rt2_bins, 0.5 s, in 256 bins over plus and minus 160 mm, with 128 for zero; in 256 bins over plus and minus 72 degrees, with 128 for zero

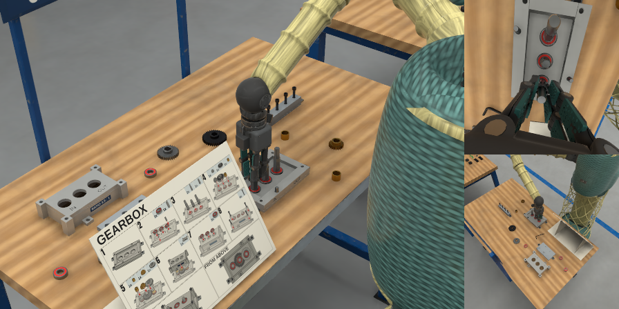R 588 -193 80, 0 0 -100, -96 29 0, 21. Base. Camera -146 1079 1242, 43 -68 -60, -85 -52 -2

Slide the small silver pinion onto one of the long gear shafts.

0 128 128 119 128 128 128 229 128 128 128
